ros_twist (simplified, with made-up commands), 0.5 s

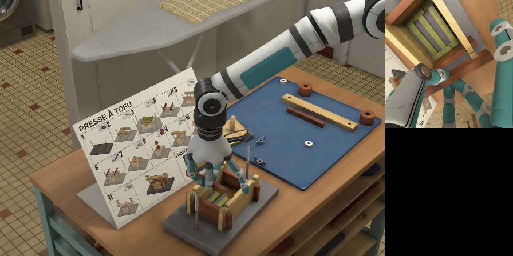R 587 438 155, 0 -1 -100, 6 100 -1, 8, tips 0 -12 145, 90 -29 145, 6 10 145, -7 10 145, -89 -29 145. Base. Camera 15 1333 1086, 46 -67 -59, -82 -57 -1

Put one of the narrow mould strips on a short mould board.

twist: {linear: {x: 0.000, y: 0.006, z: -0.055}, angular: {x: 0.00, y: 0.00, z: 0.01}}
gripper: {position: 0.000}
thumb: {thumb_x: 0.000, thumb_y: 0.000, thumb_z: 0.000}
index: {index_x: -0.002, index_y: 0.002, index_z: 0.002}
middle: {middle_x: 0.000, middle_y: 0.000, middle_z: 0.000}
ring: {ring_x: 0.000, ring_y: 0.000, ring_z: 0.000}
little: {little_x: 0.000, little_y: 0.000, little_z: 0.000}
cmd_vel: {linear: {x: 0.000, y: 0.000}, angular: {z: 0.000}}
